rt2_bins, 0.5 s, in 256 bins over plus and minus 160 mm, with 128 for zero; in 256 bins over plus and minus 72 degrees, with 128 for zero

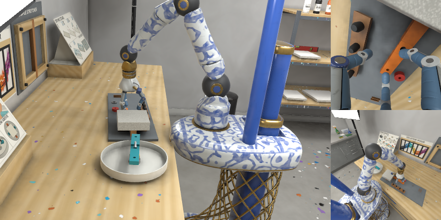R 406 -148 917, -5 -8 -100, 100 -1 -5, 60, tips 0 -38 147, 33 19 146, -33 19 146. Base. Camera 357 1231 1475, -8 -92 -38, -100 5 8

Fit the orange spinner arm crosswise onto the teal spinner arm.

0 132 130 119 128 128 129 149 128 128 128 128 128 128 128 128 128 128 128 128
